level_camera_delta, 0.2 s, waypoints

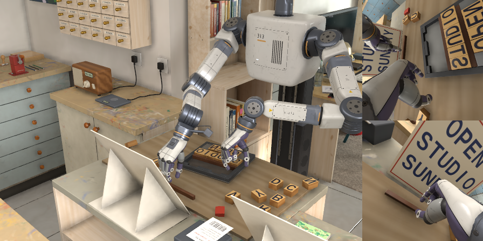R -40 761 1280, 0 100 1, -70 0 -71, 10, tips 15 29 124, 15 65 125, 6 43 74, -10 40 66, -21 39 60. L 185 743 1325, 22 95 -23, 96 -25 -9, 33, tips 15 -14 124, 15 -80 125, 6 -44 74, -10 -40 66, -21 -39 60. Base. Camera 825, -1 39 92, 100 2 0

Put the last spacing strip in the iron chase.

R500500500499500500501t500500500i500501500m500500500r500500500l501500500 L522500462496541511500t500500500i500500500m500500500r500500499l500500500 B500500500
